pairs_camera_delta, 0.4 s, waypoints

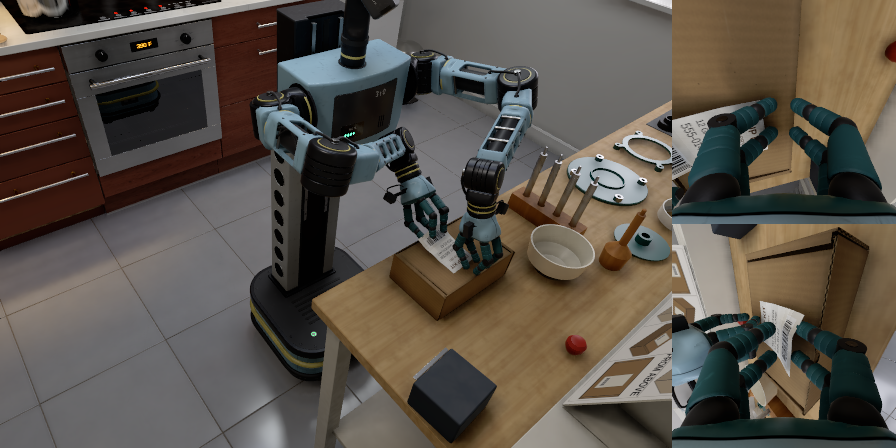R 228 17 1177, 39 92 2, -49 19 85, 20, tips 19 -16 131, 19 20 131, -19 16 131, -19 -16 131. L 320 90 1133, 8 86 51, 62 36 -70, 13, tips 18 14 131, 19 -15 131, -19 -15 131, -19 14 131. Base. Camera 906, 8 -73 -67

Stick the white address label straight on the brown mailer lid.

R: position x=-30 y=+48 z=-55 rotation rx=+6.3 ry=-1.0 rz=+2.1 grip=-3 thumb thumb_x=+0 thumb_y=+0 thumb_z=+0 index index_x=+0 index_y=-3 index_z=+0 middle middle_x=+0 middle_y=+1 middle_z=+0 ring ring_x=+0 ring_y=+0 ring_z=+0 | L: position x=+1 y=+4 z=+2 rotation rx=-0.1 ry=+0.1 rz=-0.1 grip=+4 thumb thumb_x=+0 thumb_y=+0 thumb_z=+0 index index_x=+0 index_y=-3 index_z=+1 middle middle_x=+0 middle_y=-4 middle_z=+1 ring ring_x=+0 ring_y=+0 ring_z=+0 | base forward=+0 left=+0 turn_left=+0.0
